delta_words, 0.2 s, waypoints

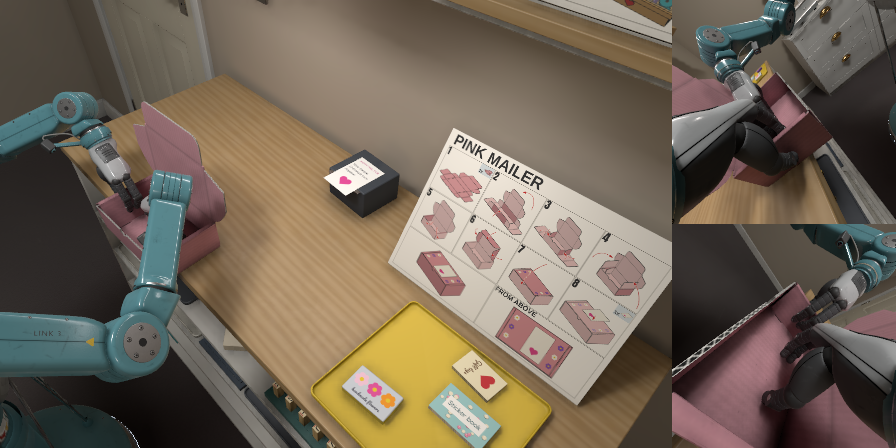R -353 793 762, 12 98 14, -73 -1 69, 60, tips 15 10 124, 21 85 125, 4 85 125. L -461 773 829, 10 99 -9, -72 13 68, 17, tips 15 -33 123, 21 -64 125, 4 -65 125. Base. Camera 1630, 0 71 70, 100 0 0

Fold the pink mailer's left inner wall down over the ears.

R right 1 down 11 near 3 tipnear 1 close 1t500501501i501499501 L left 2 up 2 away 3 tipnear 5 tipright 5 close 16t502484495i500512497m500505499 B500500500
